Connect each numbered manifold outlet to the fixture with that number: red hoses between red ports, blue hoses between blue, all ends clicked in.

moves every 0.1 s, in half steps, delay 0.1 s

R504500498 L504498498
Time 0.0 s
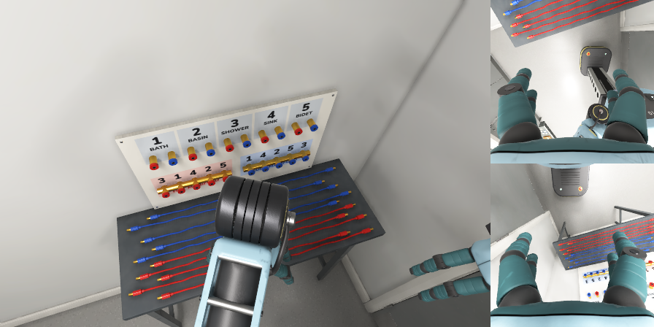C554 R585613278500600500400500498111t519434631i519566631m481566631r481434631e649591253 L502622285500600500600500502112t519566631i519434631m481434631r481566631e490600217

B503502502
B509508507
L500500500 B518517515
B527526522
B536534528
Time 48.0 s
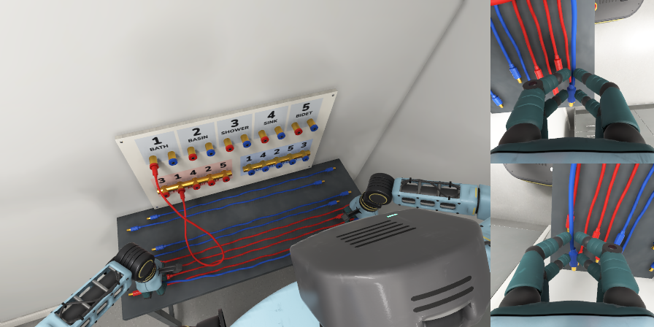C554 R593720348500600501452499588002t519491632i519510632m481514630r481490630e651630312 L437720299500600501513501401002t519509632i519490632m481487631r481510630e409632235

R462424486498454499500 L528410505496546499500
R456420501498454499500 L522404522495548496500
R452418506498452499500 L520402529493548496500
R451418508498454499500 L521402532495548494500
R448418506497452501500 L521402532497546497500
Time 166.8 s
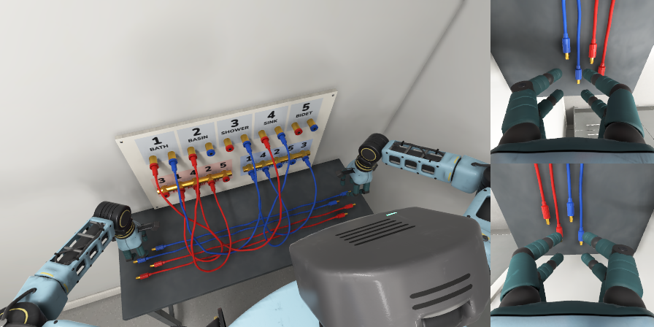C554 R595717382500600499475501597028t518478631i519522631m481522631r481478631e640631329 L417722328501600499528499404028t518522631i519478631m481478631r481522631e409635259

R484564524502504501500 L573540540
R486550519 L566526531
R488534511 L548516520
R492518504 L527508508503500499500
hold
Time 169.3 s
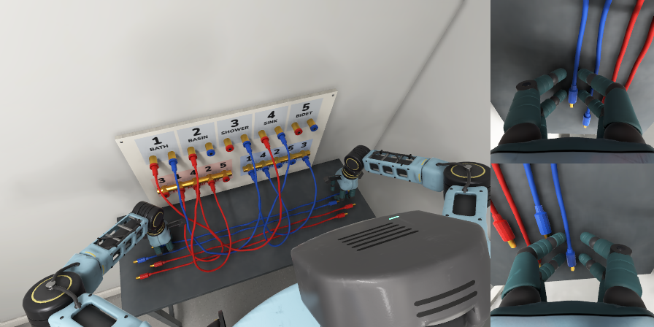C554 R591737388500600501480499598019t518484631i519519631m481518631r481481631e630640337 L432737337501600500533500406014t518515631i519485631m481484631r481516631e414644274

Rt500504500i500496500m500496500 Lt500495500i500505500m500505500r500495500
Ri500501501m500501501 Lt500495500i500505500m500501500r500499500
Rt500504501 Lt500495500i500505500
Rt500504501 Lt500494500i500505500
Ri500502500m500501500 Li500506500
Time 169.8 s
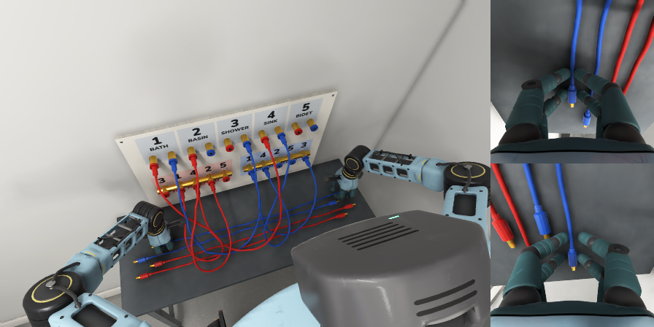C554 R591737388500600501480499598012t518488631i519517631m481516631r481480630e630640337 L432737337500600500533500406004t518510632i519490632m481486631r481514631e414644274

Rt500505500r500499501 Lt500497499i500504499m500503499r500497499
Rt500505500 Lt500488495i500517492m500516494r500484494
Rt500505500 Lt500480489i500529483m500529486r500472486
Rt500505500 Lt500474484i500536475m500535478r500465478
Rt500505500 Lr500466479
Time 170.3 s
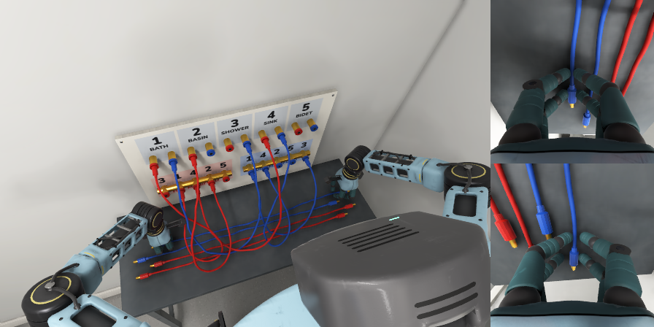C554 R592737388500600500480500598008t518494631i519519631m481518631r481479631e630640337 L432737337501600501533500406003t518509632i519490632m481487631r481512631e414644273

Rt500505500m500500501 Lt500475485
Rt500507496i500487496m500487496r500513496
Rt500514491i500474489m500474489r500526489
Rt500520486i500465481m500465481r500535482
R499500497m500471482r500529484 L497502497
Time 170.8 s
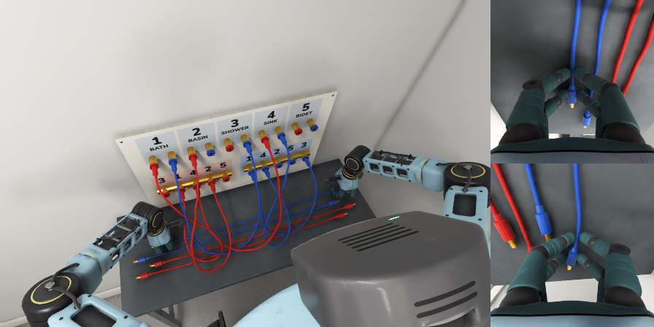C554 R591737388500600500480499598003t518498630i519517630m481512630r481486629e630640337 L432737337501600501533500406002t518509632i519490632m481488631r481512631e414644273

R496484492 L494486494
R485468481 L484470484
R470456461 L469456471
R461452446e514474494 L461454458
R456456440e513478493 L456458454
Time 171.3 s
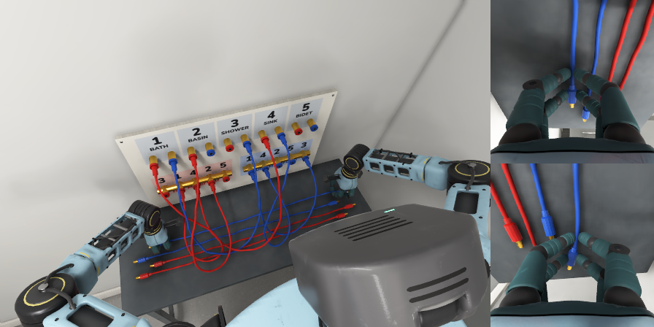C554 R589734386500600500480500598002t518498630i519516630m481512630r481487629e632638336 L430734336501600500533500406002t518509632i519490632m481488631r481512631e412641270

R465466453 L465468466
R479482472 L479482481
hold
R499500497
hold
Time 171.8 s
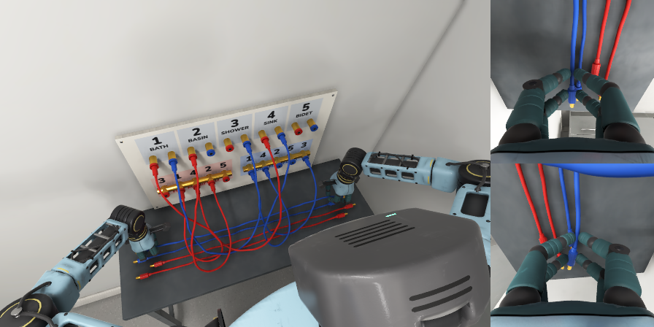C554 R583727378500600500480500598002t518498630i519516630m481512630r481487629e634635334 L423728329501600500533500406002t518509632i519490632m481488631r481512631e409638262

hold
hold
hold
hold
L501500498
